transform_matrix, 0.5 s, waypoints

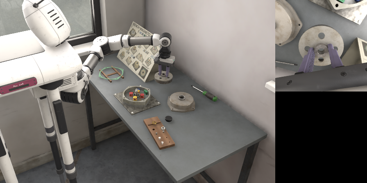R 807 13 125, 1 1 -100, -57 82 0, 33. Base. Camera -118 -1211 1065, 42 70 -57, 85 -52 0
matrix: -0.820 -0.572 0.007 0.807 -0.572 0.820 0.011 0.013 -0.012 0.005 -1.000 0.125; gripper: 0.033
base: 0.000 0.000 0.000

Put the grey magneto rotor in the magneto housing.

matrix: -0.964 -0.267 0.001 0.637 -0.267 0.964 0.003 0.017 -0.002 0.002 -1.000 0.136; gripper: 0.000
